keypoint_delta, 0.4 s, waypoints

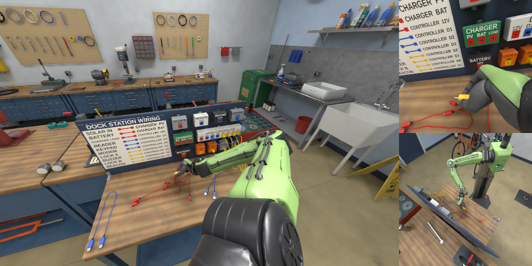R -120 608 472, -66 75 -9, -2 10 99, 2, tips 14 36 124, 16 59 125, 7 45 62, -10 43 56. Base. Head -60 36. Camera 750, 0 58 81, 100 0 0

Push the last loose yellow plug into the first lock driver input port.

R509444525499496594511490583t503520492i504479491m500499501r500499500 B500500500
